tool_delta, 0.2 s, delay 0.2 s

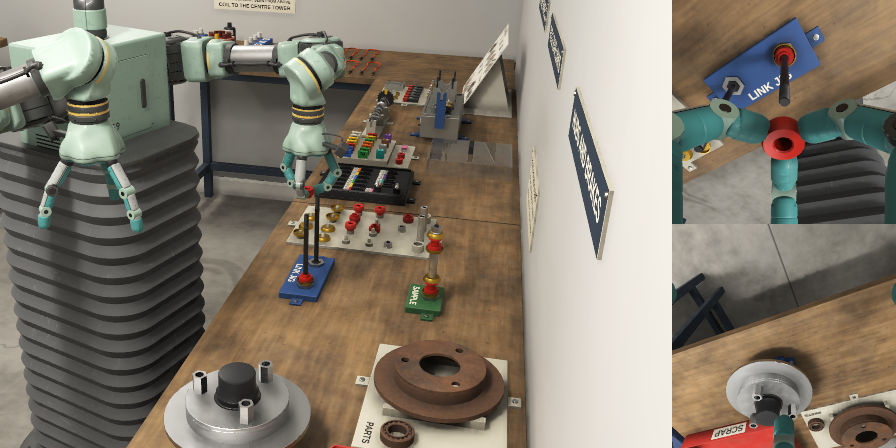R -356 493 1136, 0 100 0, 88 0 47, 142, tips 0 -82 147, 71 41 147, -71 41 147. L -40 571 1425, 0 100 0, -23 0 -97, 21, tips 0 18 131, 16 -10 131, -16 -9 131. Base. Camera 776, 1 40 91, 100 -3 0

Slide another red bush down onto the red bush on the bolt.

R500500500 L499500514500500500485t500488493i483510488m517509487 B500500500
